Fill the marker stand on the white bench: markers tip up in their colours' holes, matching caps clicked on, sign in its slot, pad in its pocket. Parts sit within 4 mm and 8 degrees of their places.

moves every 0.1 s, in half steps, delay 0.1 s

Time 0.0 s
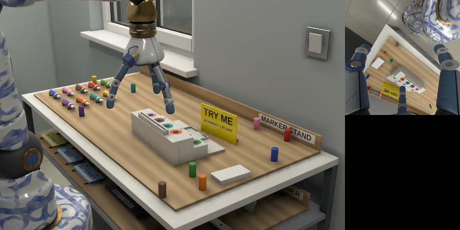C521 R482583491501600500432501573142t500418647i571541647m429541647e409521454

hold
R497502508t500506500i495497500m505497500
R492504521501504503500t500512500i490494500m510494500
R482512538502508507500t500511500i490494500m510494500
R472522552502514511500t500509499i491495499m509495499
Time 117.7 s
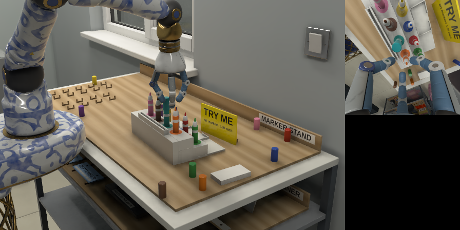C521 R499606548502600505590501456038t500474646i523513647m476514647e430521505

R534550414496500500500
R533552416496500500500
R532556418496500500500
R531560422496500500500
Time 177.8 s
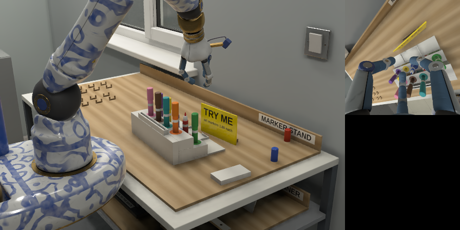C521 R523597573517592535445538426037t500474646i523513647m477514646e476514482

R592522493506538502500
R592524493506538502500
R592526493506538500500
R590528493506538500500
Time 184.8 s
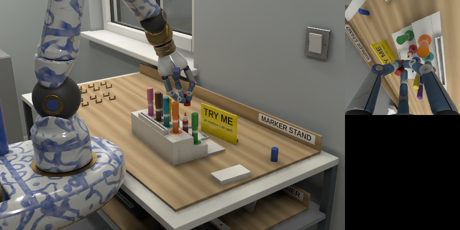C521 R506607561534594508412529537011t500490648i508505647m484514648e447501503

R498508499
hold
hold
hold
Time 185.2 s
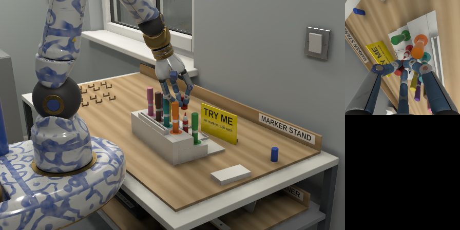C521 R505610561533594508411528537011t500490648i508505647m484514648e447501503

hold
R504508500491500501500
R507516498484500503500
R505518498487500501500
R503516499494500500500
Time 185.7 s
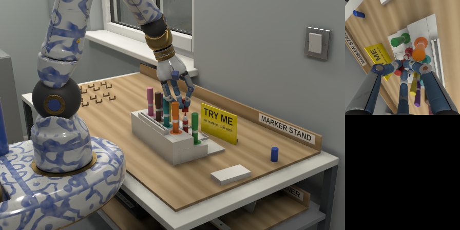C521 R506612561532595501411529535011t500490648i508505647m484514648e452502504

R499518497
R500524500
R500526500
R500524500
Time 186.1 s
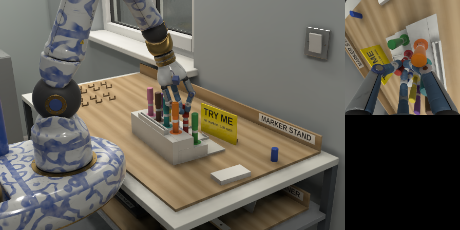C521 R506616561532595499411530535011t500490648i508505647m484514648e456503506

R500520500
R500518500
R501516498
hold
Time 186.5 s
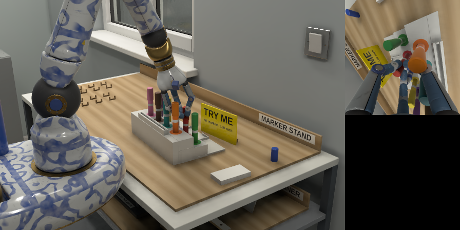C521 R506619561533595500411530535011t500490648i508505647m484513647e458504507

R502500501
R502490501
R500484500
R501482498
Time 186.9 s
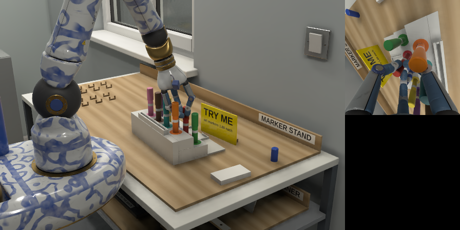C521 R506618561532595500411530535011t500490648i508505647m484513647e458504507

R501488498m511488494
hold
hold
hold
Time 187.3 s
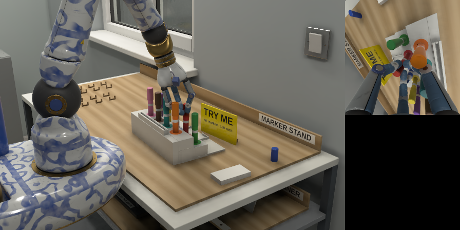C521 R506616561532595500411530535011t500490648i508505647m483513647e456504506

R500514500t500505498m506494497
R500526500t500499500m501500500
R500520500i501501500m499500500
Rt500499500i502501500m498500500
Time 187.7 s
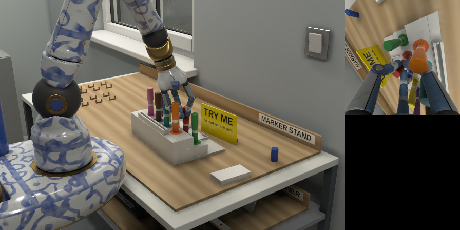C521 R506620561532595500411530535012t500489648i508505647m484514647e458505507

Rt500498500i503502500m497500500
R500496500t500497500i503502500m497501500
R496480500t500489499i509505500m492502500
R489464500t500485498i512507500m487504499
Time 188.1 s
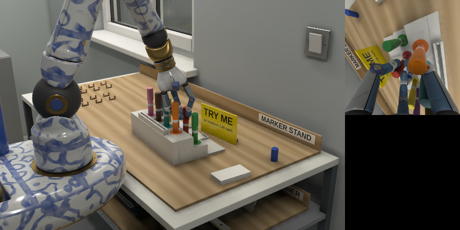C521 R506619561532595500411530535018t500486648i511507647m481515648e458505507

R486442497t500488499i511506500m491503499
R491428495499498502500m496501499
R516426485499492504500t500499500m501498500
R548440475497484508500m503497500
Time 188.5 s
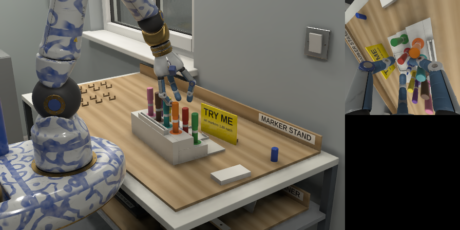C521 R504606560532595500411530533042t500473647i522513647m471517647e448501504

R576474468496478511500m504497500
R592506465496472511500m504498500
R596530465496470511500
R595538467496470511500m502499500
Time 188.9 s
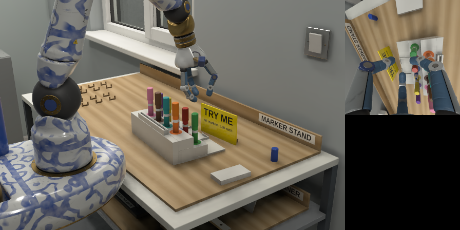C521 R520603553524597502404524517039t500473647i523513647m475514647e453502500

R593544468496472511500
R592548470496472511500
R589550471497470509500
R589550471497470509500
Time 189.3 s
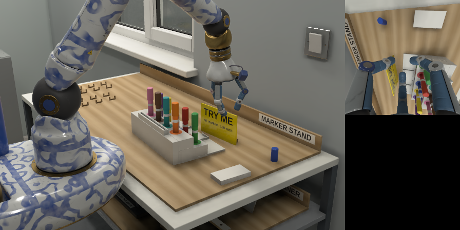C521 R540612547514599503401514495038t500473647i523513647m477514647e474511496

R591550472497470509500
R591552474497470509500
R591552474497470509500
R586552474495472509500
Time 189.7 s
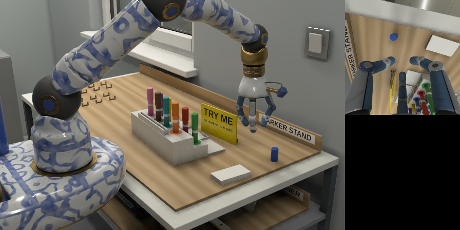C521 R559623541505600502404506473038t500473647i523513647m477514647e493528493

R567544480495480507500
R545534487497488503500
R523520496500492500500
R509512499
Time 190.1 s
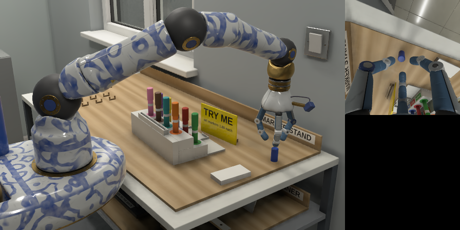C521 R571632537499600500408499461038t500473647i523513647m477514647e505544495

R502506501
hold
hold
hold
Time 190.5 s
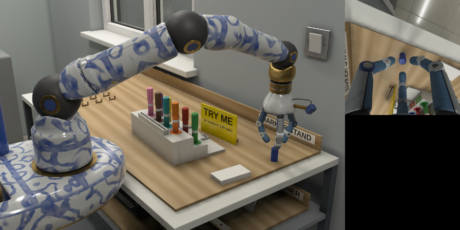C521 R572633537500600500408500460038t500473647i523513647m477514647e505546495

hold
R499512502t500505500i495497500m504498500
R497526501
R497532501t500505500m504497500
R500530500t500505500i495497500m504497500
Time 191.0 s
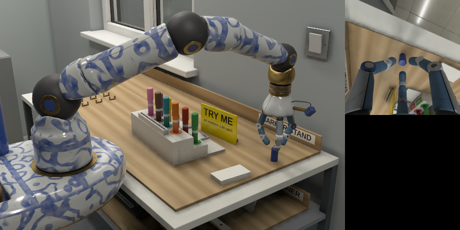C521 R572636537500600500408500460031t500477647i520512647m479512647e506547495

R500524500t500505500i495497500m504497500
R500514500t500505500i495497500m504498500
R499506502t500505500i495497500m505498500
Rt500505500i495497500m505498500
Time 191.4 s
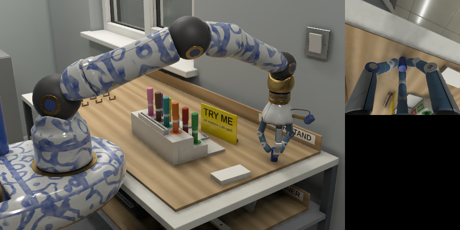C521 R572641537500600500408500460020t500482647i515509647m483509647e507549495

Rt500501499i498499499m502499499
Rt500507496i489494493m510494494
Rt500514492i480489487m518489488
Rt500516491i479488486m520489487
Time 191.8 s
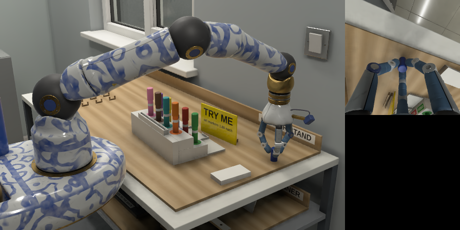C521 R572641537500600500408500460016t500484646i513508647m485508647e507549495

Rt500513494i483491490m516492491
Rt500512494i484491490m517492491
R500488500
R497474501
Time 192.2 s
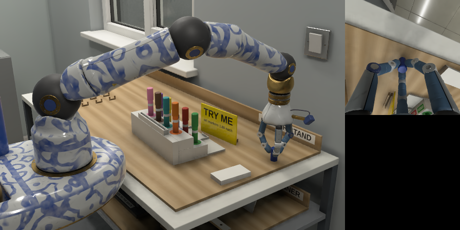C521 R572641537500600500408500460014t500485646i512507646m485507646e507549495

R485458507
R467448515500498500500
R445446527
R431448536499498502500
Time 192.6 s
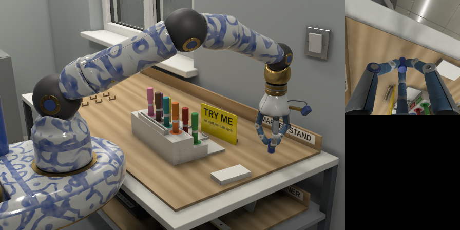C521 R568633539500600500409501459014t500485646i512507646m485507646e504543495

R423452542499496502500t500514493i481489488m519491489
R418456542499496502500t500515492i479488486m522490487
R416458544499496502500t500517491i477487484m524489485
R415462545
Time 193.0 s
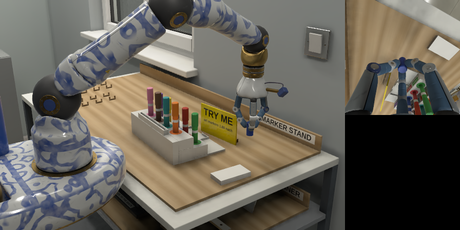C521 R553623547500600500410501457014t500486646i512507646m486508646e496530495

R414464547499496502500
R415464545m523488485
R417466546499496502500
R417468546
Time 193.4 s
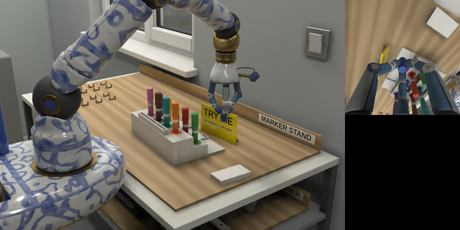C521 R534615556501600500411500455013t500486646i512507646m486508646e486520498

R414470547500496500500e468476507
R413472547e476482502
R413476545501496503500
R418482544
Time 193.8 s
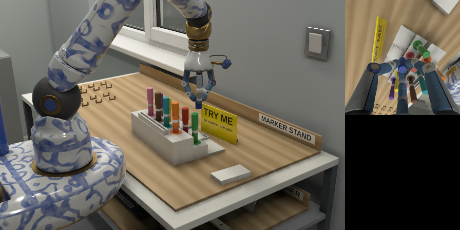C521 R514608567501600500412501453013t500486646i512507646m486508646e477513501

R436496536499498502500
R458508523t500514493i479489487m521490488
R481514510t500511495i483491490m517492491
R495512502
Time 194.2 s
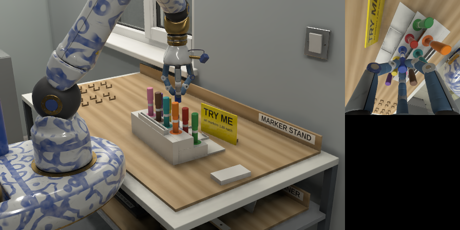C521 R502607573500600500413500452013t500486646i512507646m486508646e474512504

R500506500
R500502500
hold
hold
hold
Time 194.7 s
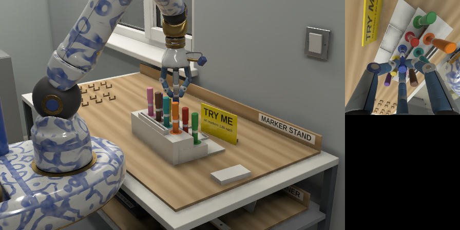C521 R501609574500600500413500452014t500486646i512507646m486508646e475512504

R501510498501500498500
R501520498499500497500
R498524499499500497500
R498526499
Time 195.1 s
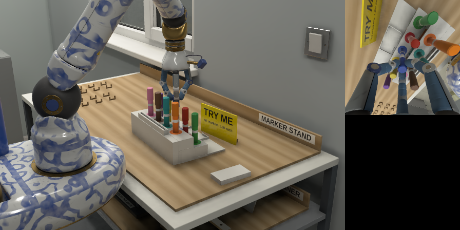C521 R501612574501600499413501452014t500486646i512507646m486508646e475513505

R501526498
R501524498
R500522500
R499518502
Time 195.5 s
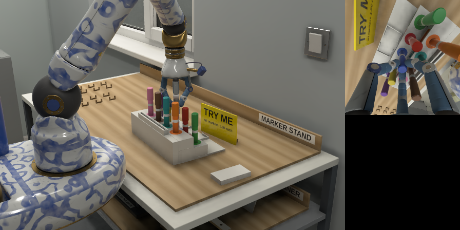C521 R501617573502600499413501452014t500486646i512507646m486508646e477514506

R500512500t500512493i482491489m519492489
Rt500514492i480490487m521491487
R501498498t500516492i477489486m523490486
R501488498t500516492i476488485m524489486
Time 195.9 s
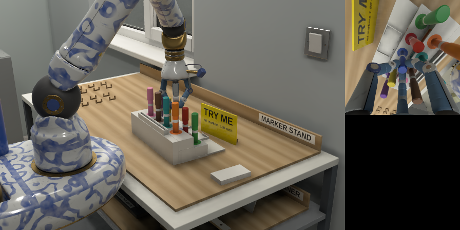C521 R501618574502600499413501451013t500486645i512507646m486508645e478515506

R500482500m524489485
R500482500t500511495i482491490m518492491
R500488500t500510495i483491490
hold
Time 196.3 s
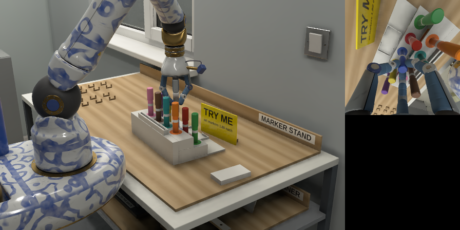C521 R501615574502600499413501451014t500486646i513507646m486508646e477514506

Rm518492490
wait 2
R500512500t500506497i491495495m509496495
R500522500t500499500i499500500m501500500
R500516500i501500500m499500500
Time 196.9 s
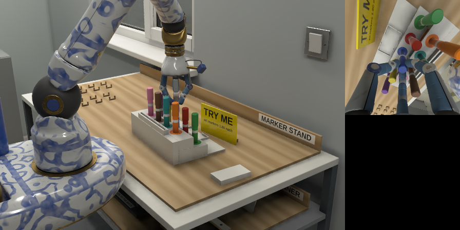C521 R501616574502600499413501452014t500486646i513507646m486508646e477514506

Rt500499500i501501500m499501500
Rt500498500i502501500m498501500
R500494500t500497500m498501500
R500478500500498500500t500491500i508505500m493504500
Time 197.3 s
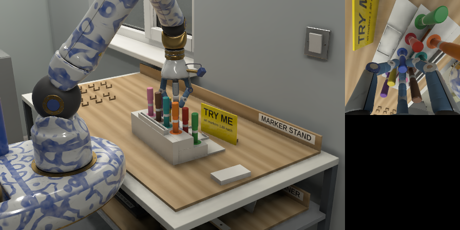C521 R501618574502600499413501451019t500484646i515509647m484509646e478514506

R502462501500492500500t500491500i508505500
R506454500500484500500
R512452502500474500500
R522456504500466500500
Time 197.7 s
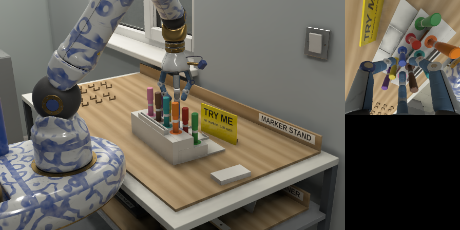C521 R502611574502600500416501446035t500474646i522513647m477513646e475513504

R532462505499462502500
R540472506499462502500
R547482506499462502500
R550492508500462500500
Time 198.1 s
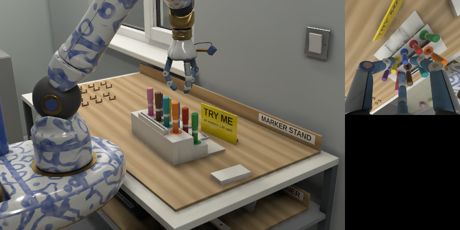C521 R508603575501600500433501426037t500474646i523514647m477513647e478514502

R552498509500460500500
R552502509500460500500
R552506509500462500500
R550512508500462500500
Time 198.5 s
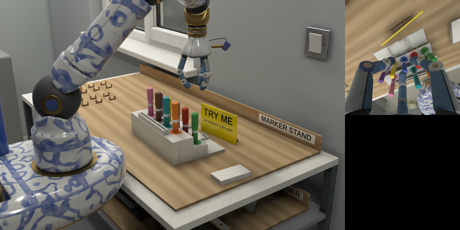C521 R520602577500600500460500408037t500474646i523514647m477513647e488523504

R549516507500462500500
R546520508500462500500
R542526507501462498500
R536536507501460498500
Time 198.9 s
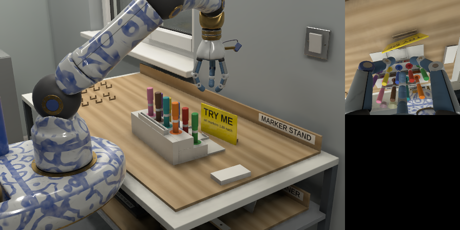C521 R529605578500600500484500401037t500474646i523514647m477513647e494529506

R528542504500462500500
R518540502500470500500
R508534501502480501500
R502522501503488499500
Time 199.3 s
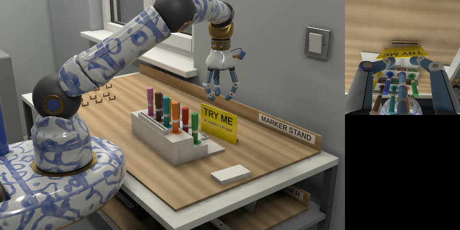C521 R536614579500600499510499401037t500474646i523514647m477513647e499537507

R500514500
R500508500
hold
hold
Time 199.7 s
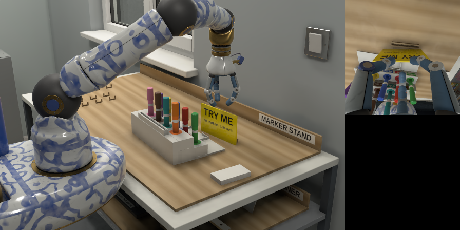C521 R536617579500600500516500401037t500474646i523514647m477513647e500539507

hold
hold
R497514501t500504501i495497500m504498500
R497528501
R497536501500502500500t500504500i495497500m504498500
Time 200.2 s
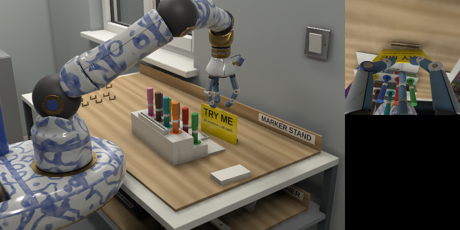C521 R536620580500600500516500401031t500476647i520512647m479512647e501540507

R498534499t500506500i495497500m504498500
R498526499t500506500i495497500m504498500
R500516500t500505500i495497500m504498500
Rt500505500i495497500m504497500
